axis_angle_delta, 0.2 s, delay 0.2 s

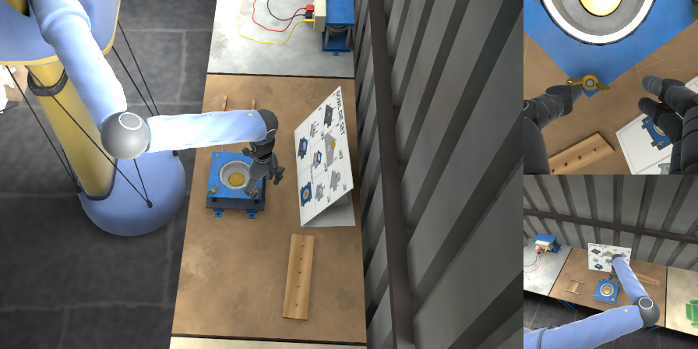R 685 -565 117, 1 0 -100, 71 70 0, 70, tips 0 -46 176, 15 47 178, -15 47 178. Base. Camera 676 -1593 1811, 0 54 -84, 100 -1 -1

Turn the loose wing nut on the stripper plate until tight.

position: -0.1 4.1 0.0; rotation: 0.22 0.96 0.14 0.1; gripper: 7.3; thumb: 0.0 -0.3 0.1; index: 0.0 0.0 0.0; middle: 0.0 0.0 0.0
base: 0.0 0.0 0.0
